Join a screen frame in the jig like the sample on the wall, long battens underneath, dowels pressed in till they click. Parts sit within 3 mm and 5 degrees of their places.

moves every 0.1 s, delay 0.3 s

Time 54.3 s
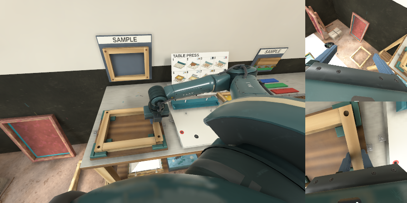C542 R502622337500598521599497514031e576555333 L368553224446566552574509566110e402565137 E463541

R501507498
R501509498
hold
hold
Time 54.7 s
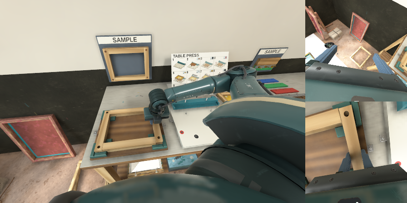C542 R502624337499597525599498514031e576555333 L368553224446566552574509566110e402565137 E463541

hold
R501507499
R501505500
hold
R502505499
hold
R502505498
R501506497
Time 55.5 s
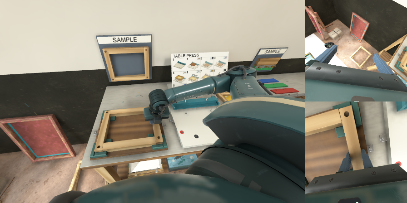C542 R502624337498597526599498514031e576556333 L368553224446566552574509566110e402565137 E463541

hold
R500506497
R500507497
R499507498
R500508499
R500508500
R501508500
hold
R502509499
R501509499
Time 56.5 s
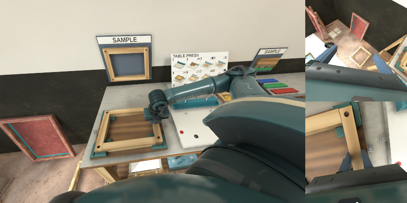C542 R502624338499597526599498514031e576556334 L368553224446566552574509566110e402565137 E463541

hold
R501509498
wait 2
R500506500
R500504501
R501504501
R502505500
R503505499
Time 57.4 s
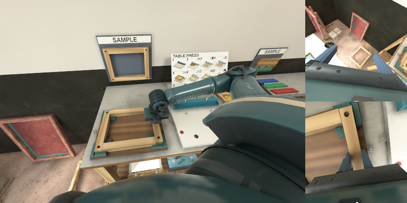C542 R502624337499597526599498514031e576556333 L368553224446566552574509566110e402565137 E463541

R503505497
R502506496e498497502
R501506496e496499502
R500506496
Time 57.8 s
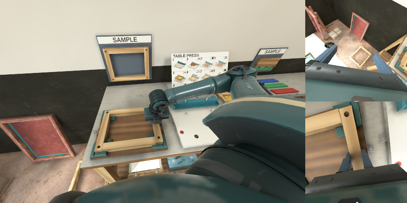C542 R503624337498597526599498514031e576556333 L368553224446566552574509566110e402565137 E463541

R499507497
R499507499
R499507500
R499508501
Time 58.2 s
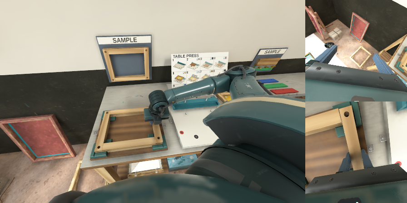C542 R502624337499596526599498514031e576555333 L368554224446566552574509566110e403565137 E463541

R500508502
R501509501
R502509501
R502509500
R501509499
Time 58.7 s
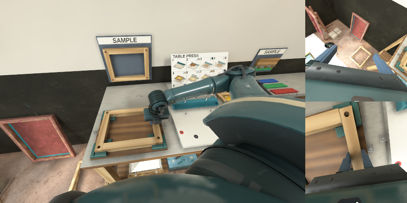C542 R502624337499596526599498514031e575556334 L368554224446566552574509566110e403565137 E463541

hold
hold
hold
R500503500500500499500
R500498500
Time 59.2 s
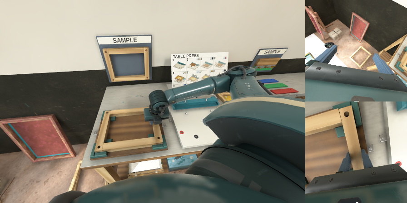C542 R502624337498596526599498514031e576556334 L368554224446566552574509566110e403565137 E463541

R500496501501500500500
R500496502
R500498503
R500500503501500500500
R500502502502500500500
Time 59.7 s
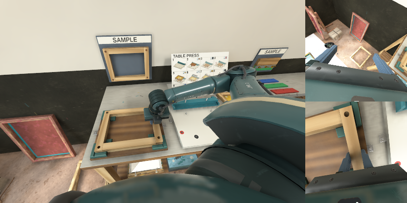C542 R502623337499596527599498514031e576555333 L368553224446566552575509566110e403565136 E463541

R500505500504500501500
R500506499504501501500
R500507499503501500500
R500506499
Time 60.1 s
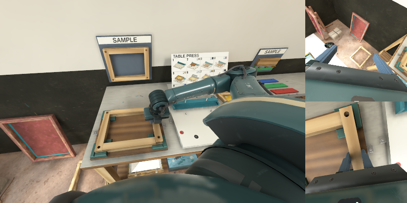C542 R502624338498596529599498514031e576555333 L368554224446566552574509566110e403565137 E463541

R500505499
R500503499
hold
hold
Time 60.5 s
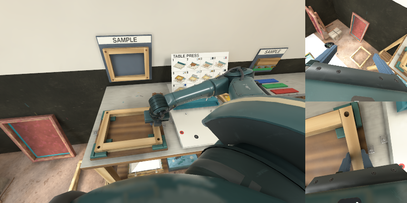C542 R502626338498594533599498513031e575557333 L368554224446566552575509566110e403565136 E463541

R500502499500500500519
hold
hold
hold
hold
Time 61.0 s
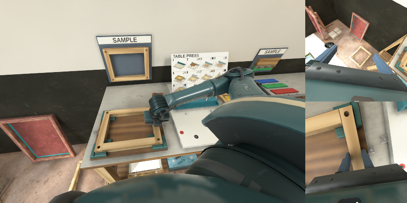C542 R502626337498594533599498513038e575557333 L368554224446566552575509566110e403565136 E463541

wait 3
R500488500500500500478
R500475501
R501463504
R503458509
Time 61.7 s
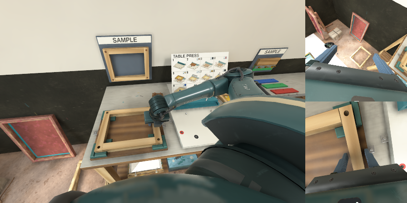C542 R502627337498594533599498513050e575557333 L368554224446566552574509566110e403565136 E463541

R505466522500499500500
R508481535500498501500
R510496545500498501500
R511505550501498501500
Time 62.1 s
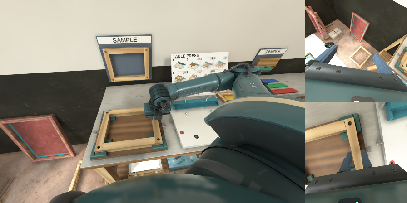C542 R503613339498594533599498513028e578553333 L368554224446566552575509566110e403565136 E463541

R511509552501497500500
R512510552501497500500e503497499
R512510551501497501500
R511509551
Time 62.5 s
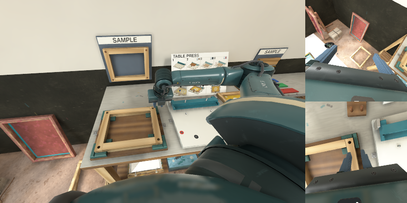C542 R506609354496594533599499516028e583550330 L368554224446566552575509566110e403565136 E463541

R510509545501498501500
R508508538
R506506527501499500500
R503503517501499500500
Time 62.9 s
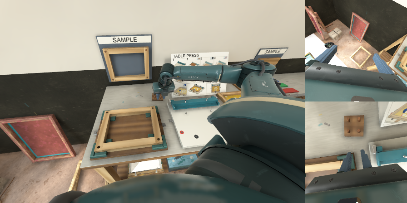C542 R511613378493594533598500520028e583550330 L368553224446566552575509566110e402565137 E463541

R502501508
hold
hold
hold
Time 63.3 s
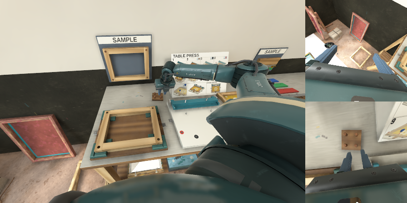C542 R514615390492594533598500522028e580551331 L368553224446566552575509566110e403565136 E463541

hold
R498509506
R496519512501499500500
R496524512
R497522508
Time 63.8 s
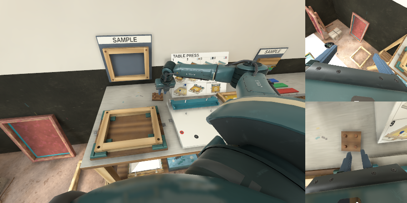C542 R514616391492594534598500522028e580551332 L368553224446566552574509566110e403565136 E463541

R499519504
R500515502
R500508500
hold
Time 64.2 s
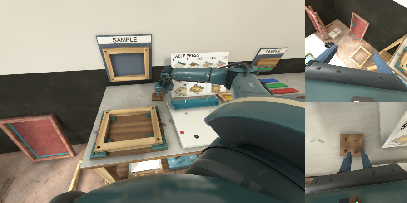C542 R513624395492594534597500523028e576554333 L368553224446566552575509566110e403565136 E463541

hold
R500500500
hold
hold
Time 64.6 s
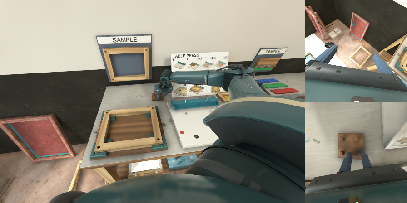C542 R513628396492594535597500523028e575555334 L368553224446566552574509566110e403565137 E463541

R500500500500500500472
hold
hold
hold
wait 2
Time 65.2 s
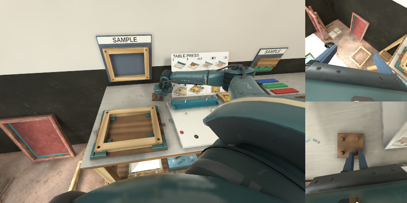C542 R513628396492593535597500523012e575555334 L368553224446566552574509566110e403565136 E463541

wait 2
R500486500
R499472499
R495463493500498500500
R489464485500496499500
R479475472500492499500e502490500
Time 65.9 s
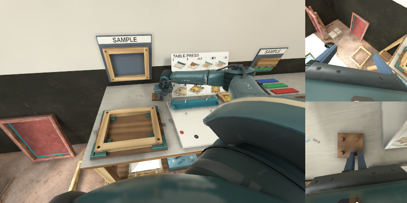C542 R513626396492593535597500523010e575555334 L368553224446566552574509566110e403565136 E463541

R470489461500488500500
R466499455499486500500
R464501452499486500500
R464502452500486500500
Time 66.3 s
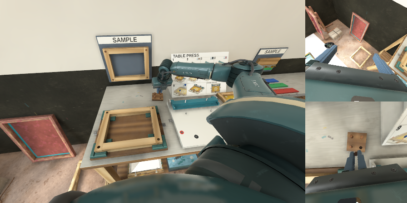C542 R508612389490593534596499529010e577550333 L368553224446566552574509566110e402565137 E463541

R464502452500486500500
R464501453499486500500
R464501452499486500500e478502509
R465501452500486500500e474502509
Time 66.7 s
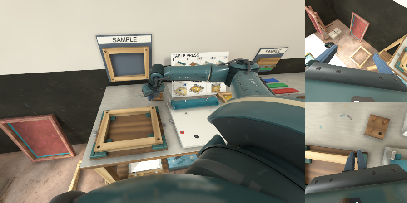C542 R493612370484593532588499548010e574551334 L368553224446566552574509566110e402565137 E463541

R464501452500485500500e471501510
R464502452500485500500
R465501453500486500500
R465501453500486500500
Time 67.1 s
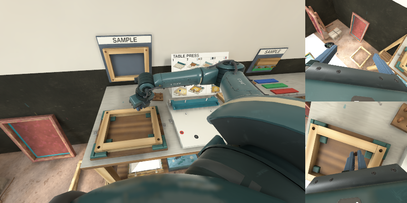C542 R480613352478594528578500563010e565553338 L368554224446566552574509566110e403565136 E463541

R465501452500486500500
R464501452499486500500e453503501
R465501453499486500500
R468501458500487500500
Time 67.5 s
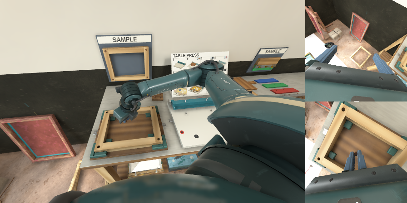C542 R463612329472593522561499579010e549554341 L368553224445566552574509566110e402565137 E463541

R473501462500489500500
R480500473500492500500
R487500483500495501500
R494500492
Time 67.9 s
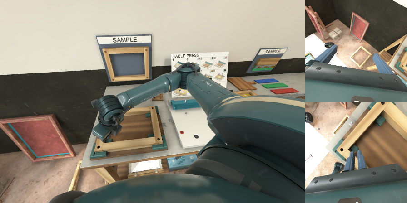C542 R449613310469594516544499590010e529556341 L368553224446566552574509566110e403565137 E463541

hold
hold
hold
hold
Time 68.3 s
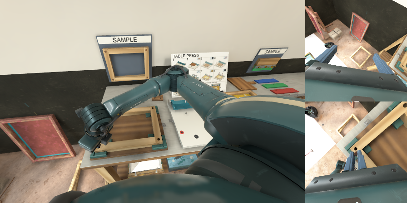C542 R442613301467593513536500593010e521558339 L368553224446566552574509566110e403565136 E463541

R496505502
R491510503
R492511503
R496509502
R499507501
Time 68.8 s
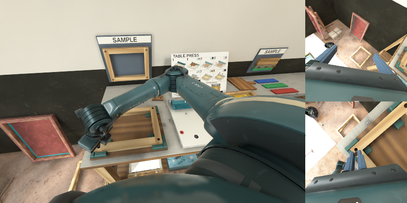C542 R441615302467593513536500593010e520558339 L368553224446566552574509566110e402565137 E463541

R500506500
R500505500
R500505500
R500505500
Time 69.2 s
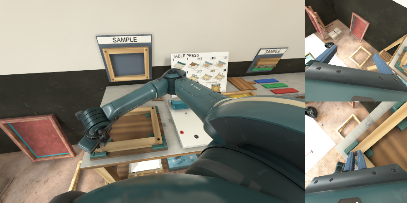C542 R440618302467593513536500593010e519560338 L368553224446566552574509566110e402565136 E463541

R500505500
R500503500
R500502500
hold
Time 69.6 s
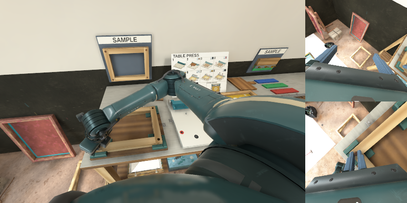C542 R440620302467593513536500593010e519561338 L368553224446566552574509566110e403565136 E463541

hold
hold
R500500500500499500510
R500500500500499500509
hold
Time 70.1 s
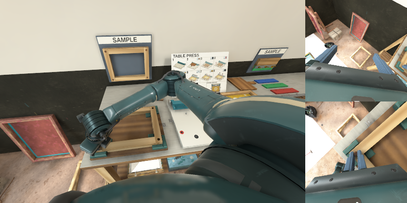C542 R440621302467593513536500593010e519562337 L368553224446566552574509566110e403565136 E463541

hold
R500497500e498495500
R500491500
R497489500
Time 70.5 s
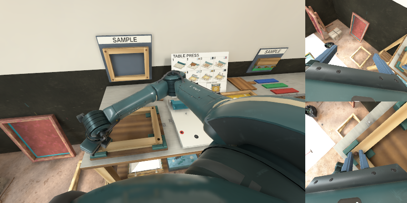C542 R440621302467593513536500593019e519562337 L368553224446566552574509566110e403565136 E463541

R493492502
R492496503
R496498502
hold
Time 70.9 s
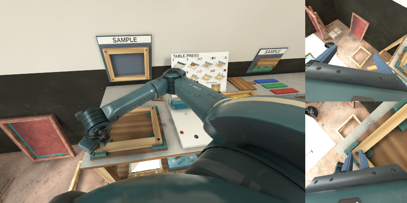C542 R439618302467593513535500593019e519560338 L368554224446566552574509566110e403565136 E463541

hold
hold
R500500500500501500481
hold
hold
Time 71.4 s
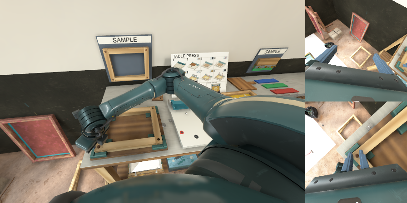C542 R437617303467593513535500593019e518559338 L368554224446566552574509566110e403565136 E463541

hold
hold
hold
R500502500
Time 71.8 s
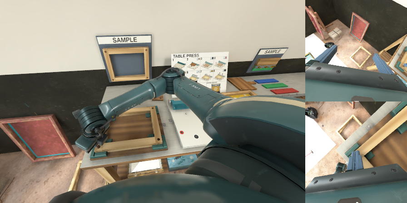C542 R437617303467593513536500593000e518559337 L368554224446566552574509566110e403565136 E463541

R500507500
R500511500
R500512500
R501512500
R503515500
